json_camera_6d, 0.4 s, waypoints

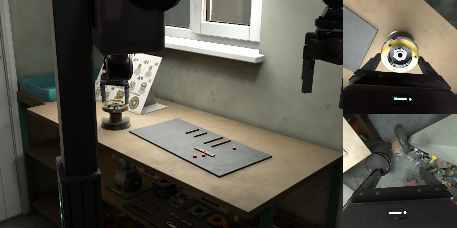R 315 -40 889, 0 95 31, 33 30 -90, 110. L -251 -61 1934, 0 95 31, -94 -10 33, 103. Base. Camera 1466, 0 -95 -31
{"right": {"position": [0.315, -0.040, 0.889], "rotation": [0.945, -0.098, 0.313, 0.328, 0.296, -0.897], "gripper": 0.110}, "left": {"position": [-0.251, -0.061, 1.934], "rotation": [-0.347, 0.289, -0.892, -0.938, -0.104, 0.331], "gripper": 0.103}, "base": [0.000, 0.000, 0.000]}

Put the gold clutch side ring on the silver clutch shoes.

{"right": {"position": [0.315, -0.040, 0.889], "rotation": [0.945, -0.099, 0.313, 0.328, 0.296, -0.897], "gripper": 0.110}, "left": {"position": [-0.251, -0.055, 1.936], "rotation": [-0.347, 0.289, -0.892, -0.938, -0.105, 0.331], "gripper": 0.093}, "base": [0.000, 0.000, 0.000]}
